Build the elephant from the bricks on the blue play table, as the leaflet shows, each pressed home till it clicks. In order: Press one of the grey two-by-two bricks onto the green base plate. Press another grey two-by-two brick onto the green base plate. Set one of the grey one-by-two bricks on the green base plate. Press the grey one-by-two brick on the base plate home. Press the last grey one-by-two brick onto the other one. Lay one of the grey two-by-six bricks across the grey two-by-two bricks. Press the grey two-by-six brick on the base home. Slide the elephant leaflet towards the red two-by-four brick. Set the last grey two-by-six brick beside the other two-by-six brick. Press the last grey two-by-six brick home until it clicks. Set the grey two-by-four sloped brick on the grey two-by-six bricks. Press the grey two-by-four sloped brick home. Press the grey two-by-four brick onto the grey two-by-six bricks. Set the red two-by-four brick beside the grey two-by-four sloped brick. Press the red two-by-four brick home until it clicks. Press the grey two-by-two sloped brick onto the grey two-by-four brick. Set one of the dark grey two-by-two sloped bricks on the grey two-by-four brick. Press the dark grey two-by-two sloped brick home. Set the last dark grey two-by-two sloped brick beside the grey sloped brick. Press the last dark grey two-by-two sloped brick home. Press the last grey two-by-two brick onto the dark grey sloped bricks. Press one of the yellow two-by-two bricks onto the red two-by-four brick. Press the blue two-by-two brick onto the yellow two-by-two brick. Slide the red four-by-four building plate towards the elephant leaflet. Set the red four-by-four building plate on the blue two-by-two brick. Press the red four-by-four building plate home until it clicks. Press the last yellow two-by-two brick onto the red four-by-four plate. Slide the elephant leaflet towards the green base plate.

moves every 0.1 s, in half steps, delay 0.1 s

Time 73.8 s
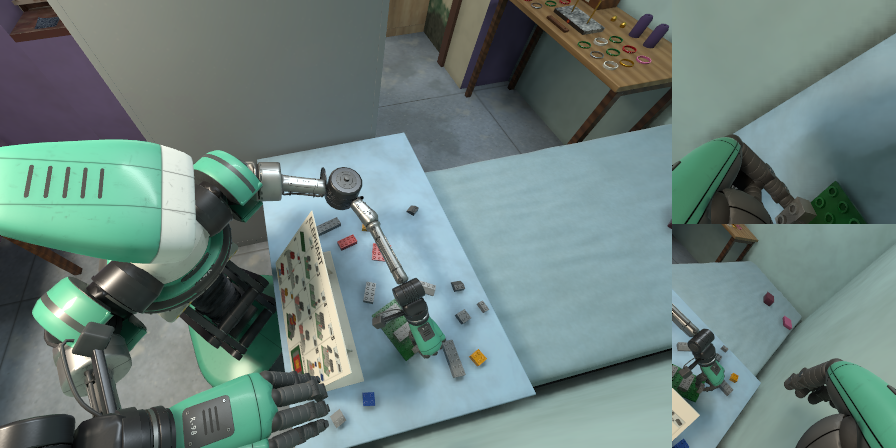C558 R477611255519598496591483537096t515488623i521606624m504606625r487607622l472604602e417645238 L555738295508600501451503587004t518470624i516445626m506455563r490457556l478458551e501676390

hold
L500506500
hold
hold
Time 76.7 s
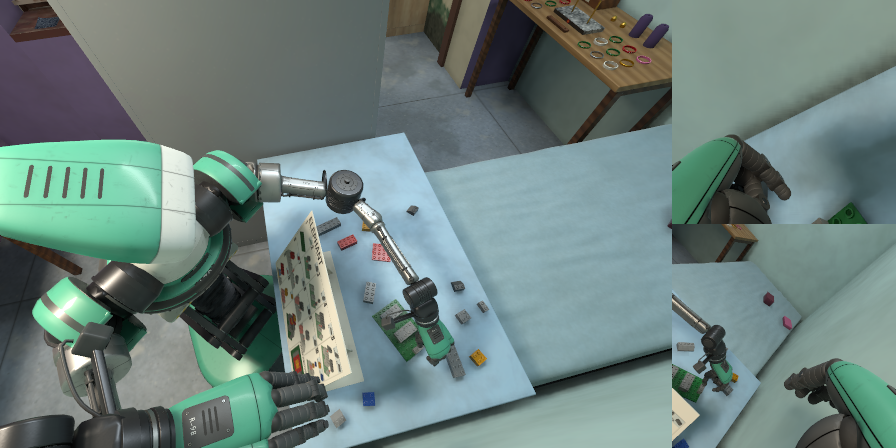C558 R477611255519598496591483537096t515488623i521606624m504606625r487607622l472604602e417645238 L556730292501600500451500587012t515472624i515433625m507457574r490460566l479461560e502674386

hold
L498500500
hold
hold
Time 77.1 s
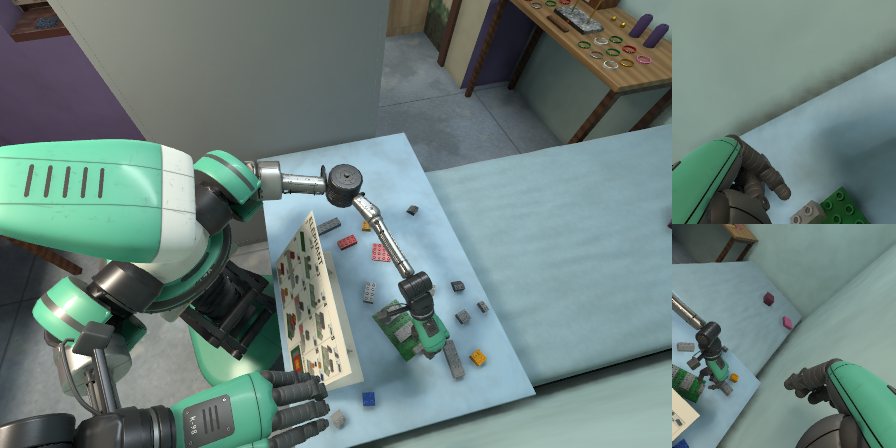C558 R477611255519598496591483537096t515488623i521606624m504606625r487607622l472604602e417645238 L554731296501600500451500587013t515473624i515433625m507457574r490460566l479461560e502674390

hold
Rm500499500
Ri498500500m500485500r500492501l500499501
Ri496500500m500453485r500462496l502480507
Ri495500500m501444465r502437471l505448499
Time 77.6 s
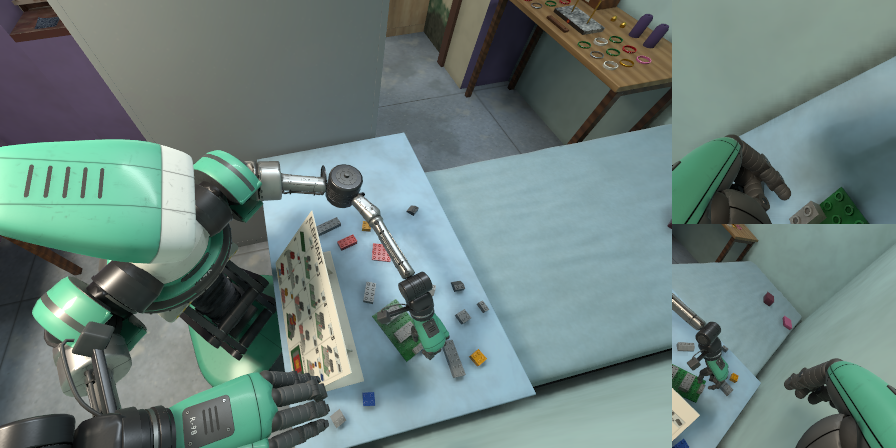C558 R477611255519598496591483537096t515488623i521606624m504603625r487605622l472604602e417645238 L554731296500600500451500587013t515473624i515433625m507457574r490460566l479461560e502674390

Rm502457453r502445450l507437472
Ri498500500m502481463r502472451l505457452
Rr501495472
Rl500500481
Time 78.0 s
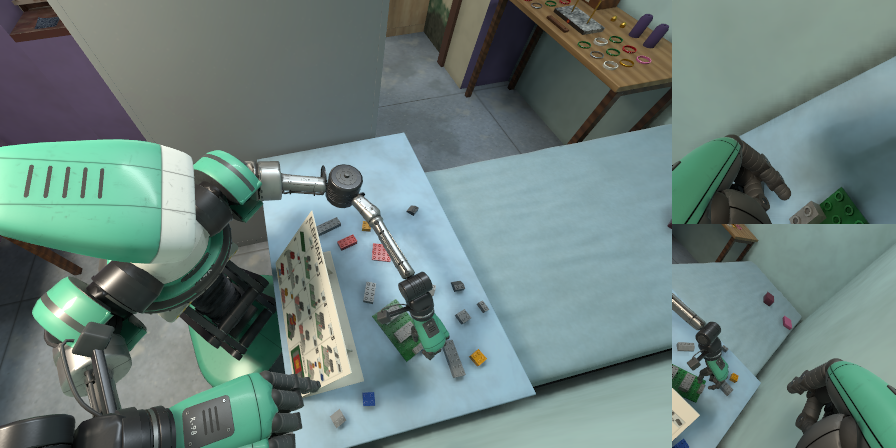C558 R477611255519598496591483537072t515488623i516604624m506545581r490540577l479538580e417645238 L554731296500600500451500587013t515473624i515433625m507457574r490460566l479461560e502674390

Rr500501497
R500490500500506500500t500505501i499495501r500500498l501500498 L495490505
R500474502500518500500t500511501i499489501e484470496 L485474513
R499454504500532500500t500512501i500489501e472442496 L469452526
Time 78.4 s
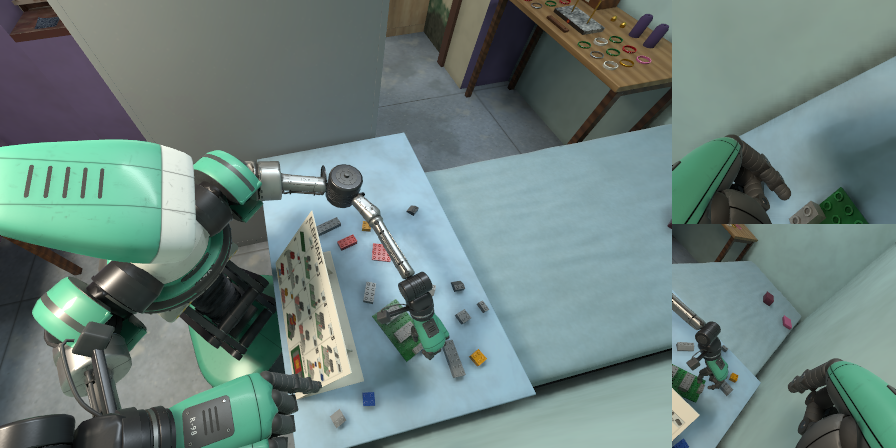C558 R477611255519598496591483537072t515488623i516605624m506543575r490541567l478539561e417644238 L554731296500600500451500587013t515473624i515433625m507457574r490460566l479461560e502674390

R497434503498548500500t500513500i500488500e460416503 L454432539
R497426503498554500500t500512500i500487500e458406515 L446424545
R497426503498554500500t500513500i500487500e461408528 L447428543
R502440500500546500500t500508500i500492500e471422536 L454444537
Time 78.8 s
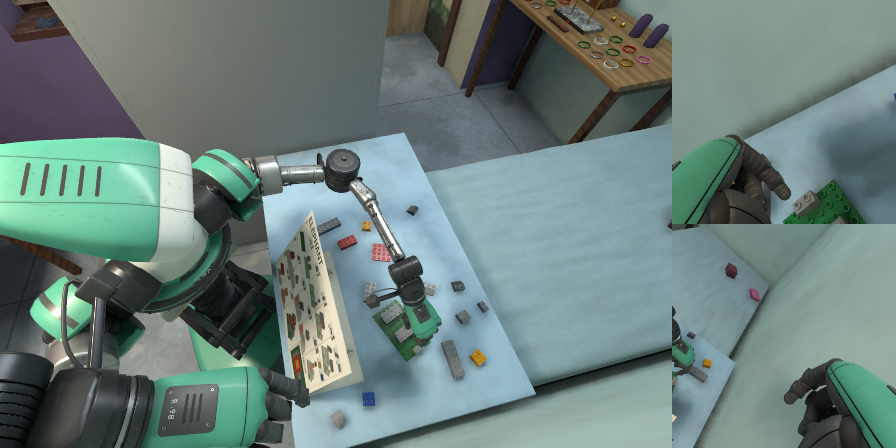C558 R477601255517598491598484513049t515503624i515590625m506543575r490540566l479539560e410629239 L548720302501600500451501587013t515473624i515433625m507457574r490460566l479461560e500668402

R502450500500534498500t500511500i501491500m500500499r500500499l500501499e478438534 L469452526
R500472498500522498500t499500500i500498500r500500499e485464521 L479472518
Rt500503500i500497500r501500500 L490486508
R500498500t500503500i500495500r500500501
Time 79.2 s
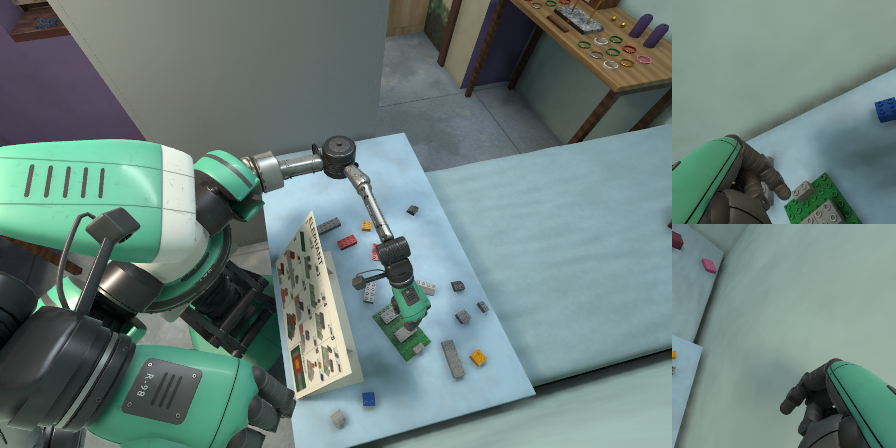C558 R477589255514598487597484482030t515516624i515577625m506543574r490540566l479539559e406616246 L539709309501600500451501587013t515473624i515433625m507457574r490460566l479461560e499665410

Rt501517497i501482497m500500498r500500498l500500498
Rt500502500i499500500m500500501r499500500l500499500
Ri500505500m500500501
Rr500500501l500500501
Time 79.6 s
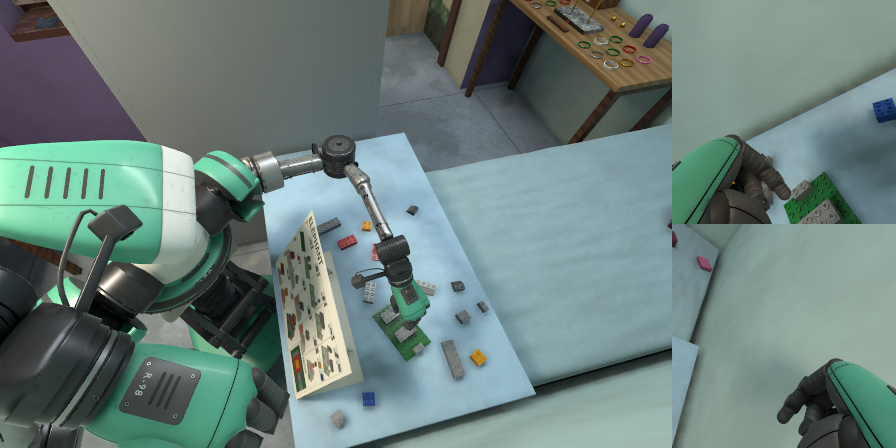C558 R477589255514598487597484482015t515525623i516566624m506543573r490540565l478539558e405616246 L539708309501600500451500587013t515473624i515433625m507457574r490460566l479461560e499665410

R498498500
R500498500
hold
hold
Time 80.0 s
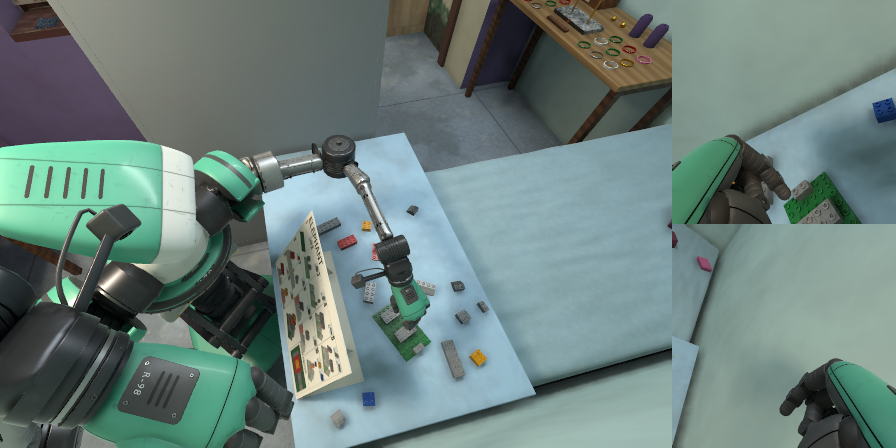C558 R477589255514598487597483482027t515518624i515576625m506543574r490540566l478539559e405616246 L539708309501600500451500587013t515473624i515433625m507457574r490460566l479461560e499665410

hold
R500500500 L498502500
R500502500e497498493 Le499488498
Re494494488 L500502500e497480497
R498500500e490490483 L500498500500500500500e493474496
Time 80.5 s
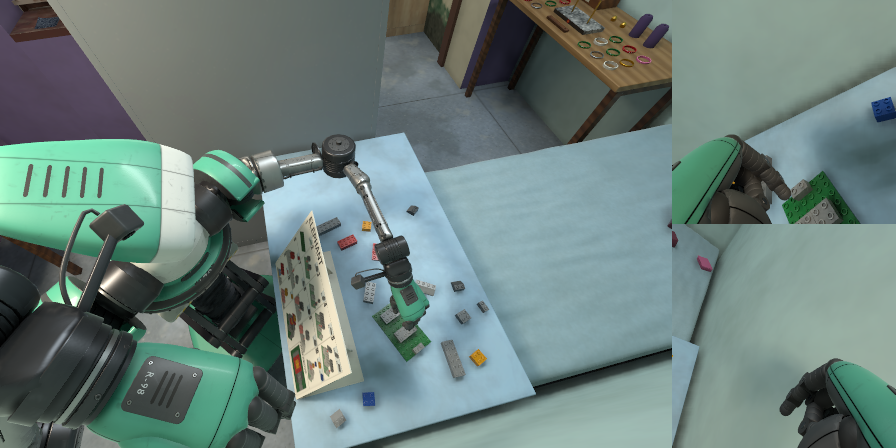C558 R478589255514598487597483482027t515518624i515576625m506543574r490540566l478539559e405616246 L539709309500600500451500587013t515473624i515433625m507457574r490460566l479461560e499665410

Re490490481 Le491474496
Re486488480 Le491468496
Re486486482 Le491466494
R500502500e485486484 Le491468494
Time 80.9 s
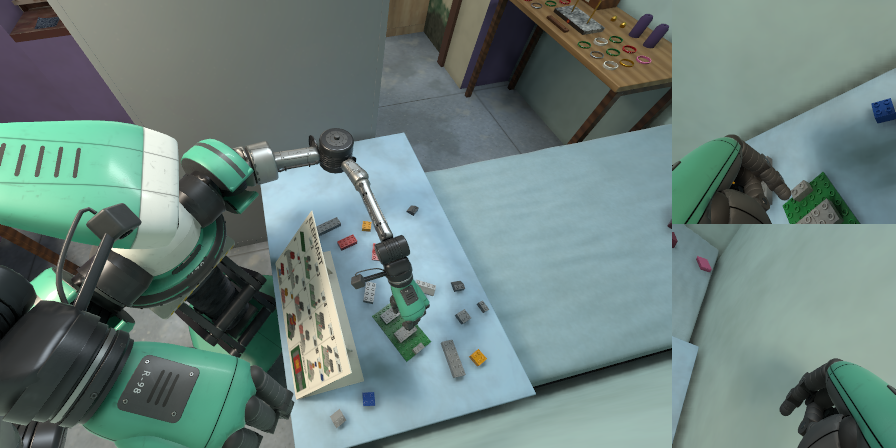C558 R477589255514598486597483482027t515518624i515576625m506543574r490540566l478539559e403613242 L539708309500600500451500587013t515473624i515433625m507457574r490460566l479461560e497659409

Re485484486 L500500500e491470494
R500500500e486486489 Le491474494
R500498500e490488491 L498500501e493478496
Re493492494 L498498500e495484497
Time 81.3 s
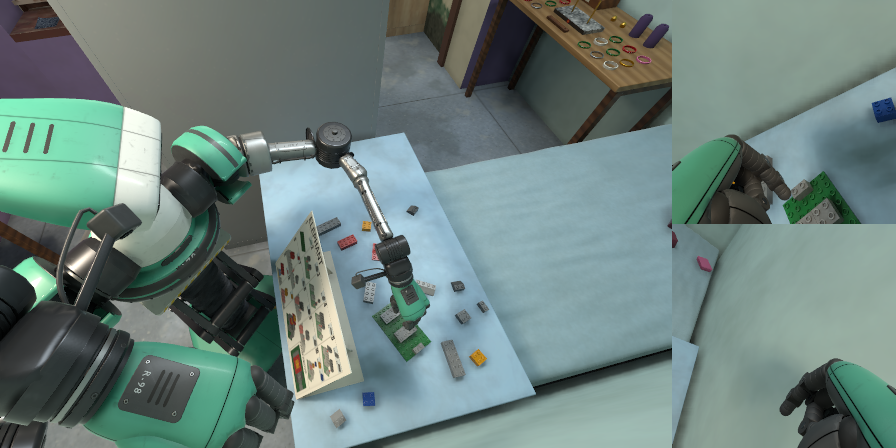C558 R477589255514598486597483482027t515518624i515576625m506543574r490540566l478539559e399610240 L539708309500600500451500587013t515473624i515433625m507457574r490460566l479461560e495652408

Le496492499
L502498500
hold
hold
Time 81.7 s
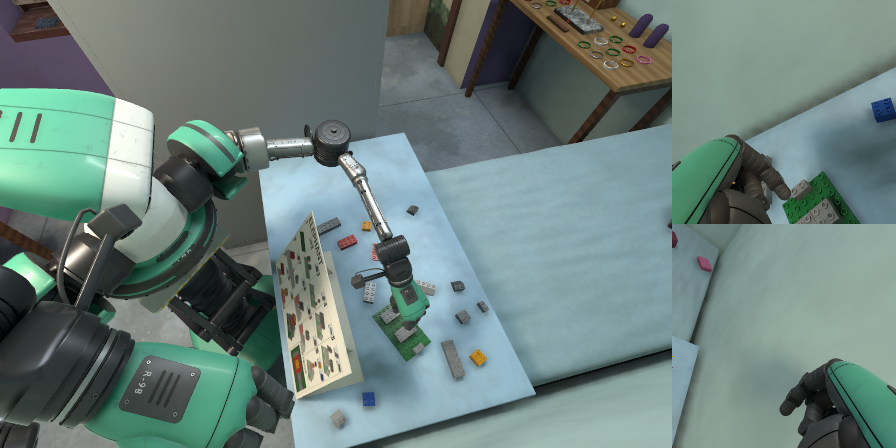C558 R477589255514598487597484482027t515518624i515576625m506543574r490540566l478539559e398609239 L539709309500600500451500587013t515473624i515433625m507457574r490460566l479461560e494650407

R498496501
hold
B500500501
B500499506
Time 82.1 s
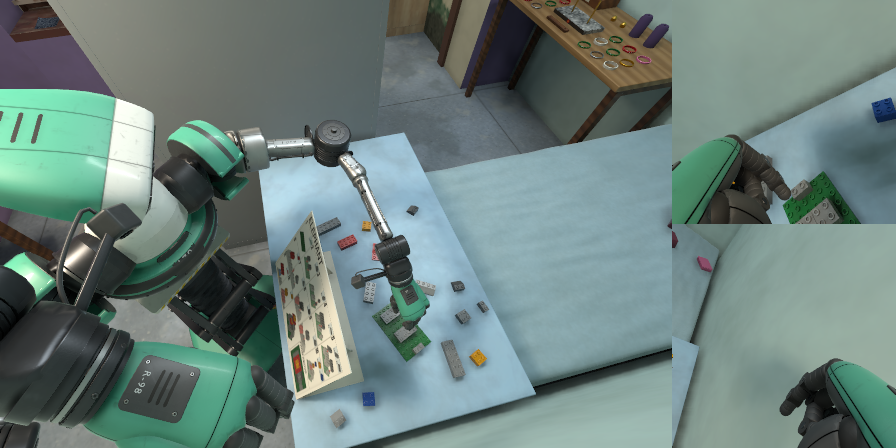C558 R477589255514598487597484482027t515518624i515576625m506543574r490540566l478539559e398609239 L539709309500600500451500587013t515473624i515433625m507457574r490460566l479461560e494650407

B500497513
B500495521
B500494528
B500493534
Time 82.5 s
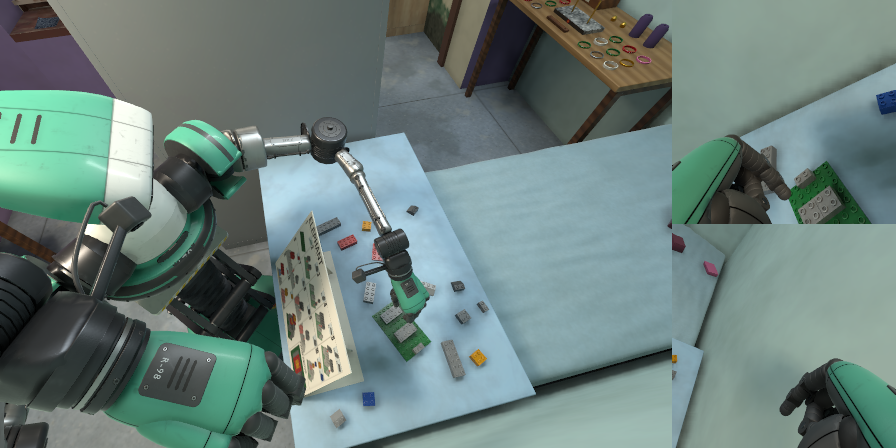C558 R480589258515598487598483486027t515518624i515576625m506543574r490540566l478539559e401609238 L540709315500600500447500585013t515473624i515433625m507457574r490460566l479461560e492650410

B500492541
B501491548
B501489554
B501488559
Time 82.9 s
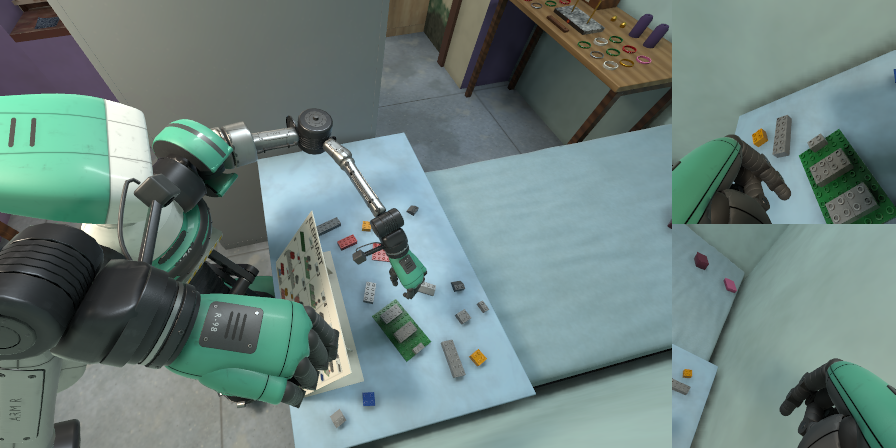C558 R488589266516598489599483496027t515518624i515576625m506543574r490540566l478539559e412609239 L541708329500600500439500579013t515473624i515433625m507457574r490460566l479461560e482650419

B500487564
B501486569
B501485574
B501484578
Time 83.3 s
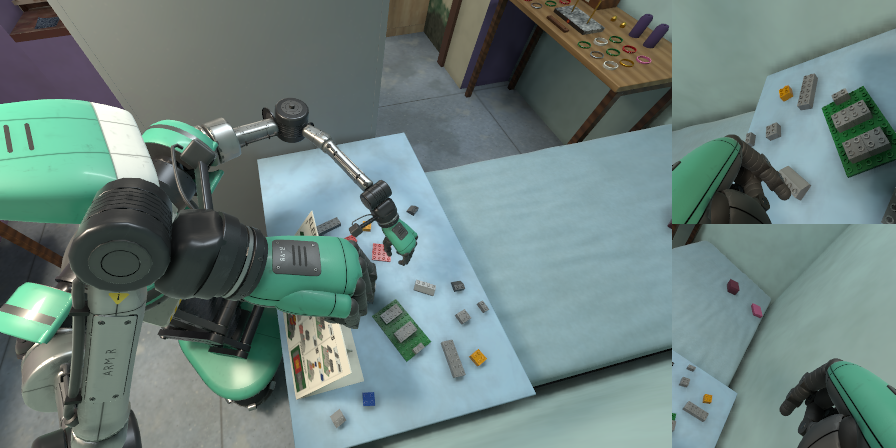C558 R500589284518598492597483516027t515518624i515576625m506543574r490540566l478539559e429609241 L539708356500600500424500565013t515473624i515433625m507457574r490460566l479461560e466650431

B501484582
B501483584
B501482586
B501482588
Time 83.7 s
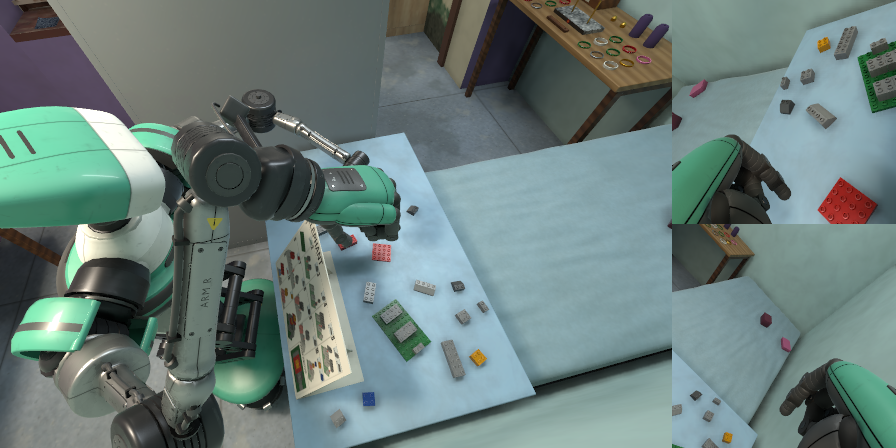C558 R508589304519598496592484536027t515518624i515576625m506543574r490540566l478539559e450609248 L531708382500600500412500548013t515473624i515433625m507457574r490460566l479461560e442650442

B502482590
B502482590
B502482590
B501482589
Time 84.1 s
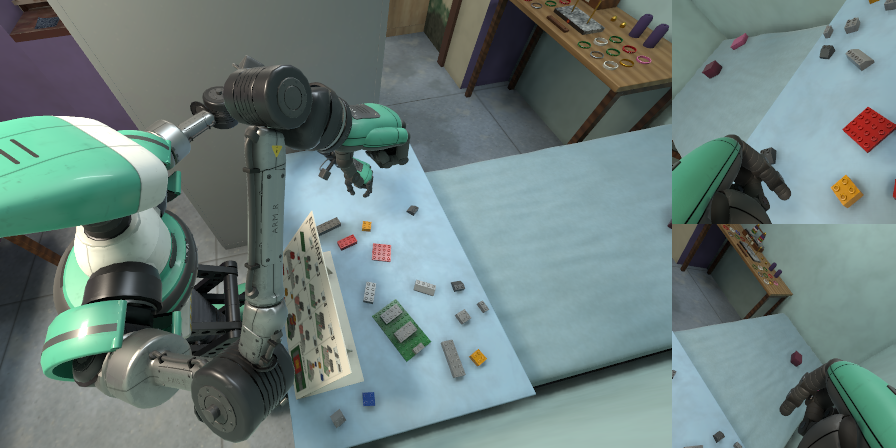C558 R512589333519598502578484560027t515518624i515576625m506543574r490540566l478539559e470609262 L513708415500600500402500521013t515473624i515433625m507457574r490460566l479461560e413650447

B501482588
B501483586
B502483584
B501484581
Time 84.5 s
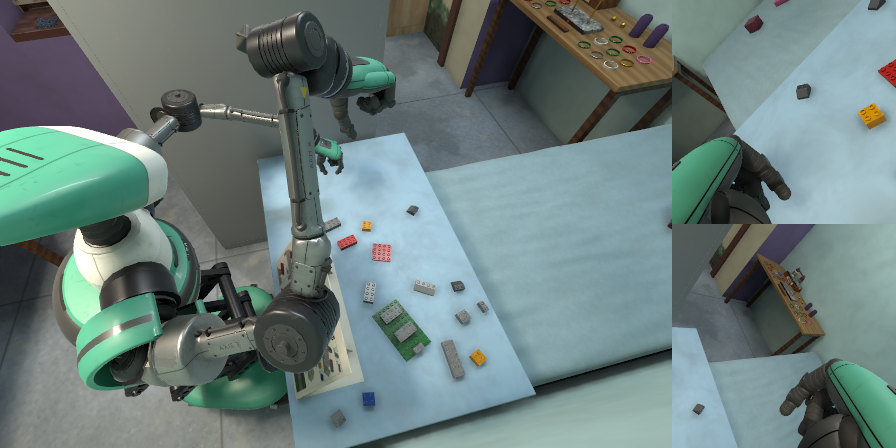C558 R509589356519598506563484576027t515518624i515576625m506543574r490540566l478539559e486609280 L492708436500600500400500499013t515473624i515433625m507457574r490460566l479461560e384650445

B501484577
B501485573
B501486569
B501487564
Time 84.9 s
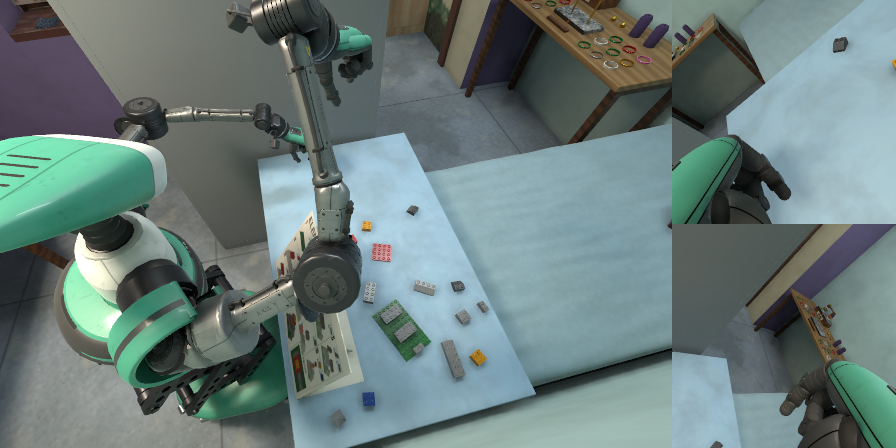C558 R502589378517598510544484588027t515518624i515576625m506543574r490540566l478539559e496609298 L467708452500600500403500477013t515473624i515433625m507457574r490460566l479461560e360650437

B501488558
B500489552
B500491547
B500492540
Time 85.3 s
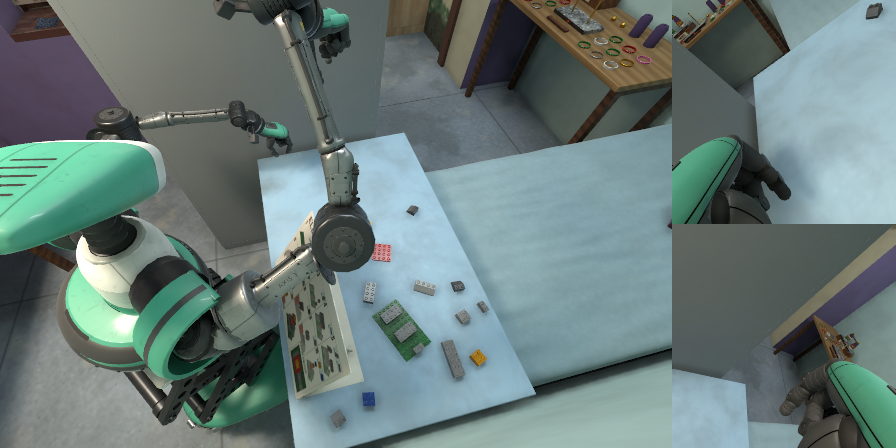C558 R492589395515598513527484595027t515518624i515576625m506543574r490540566l478539559e500609314 L444709461500600500409500459013t515473624i515433625m507457574r490460566l479461560e343650427

B500493534
B500495526
B500496520
B500498512
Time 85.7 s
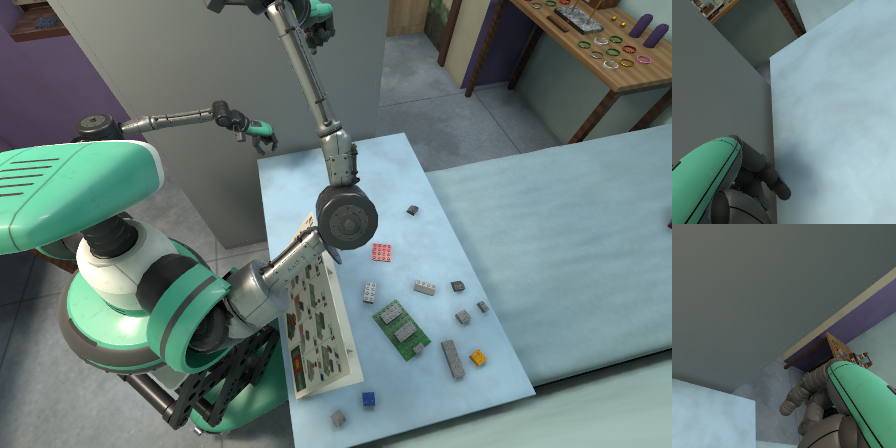C558 R486589402513598514518483597027t515518624i515576625m506543574r490540566l478539559e502609323 L432708464500600500413500451013t515473624i515433625m507457574r490460566l479461560e334650420

hold
hold
hold
hold
E499500
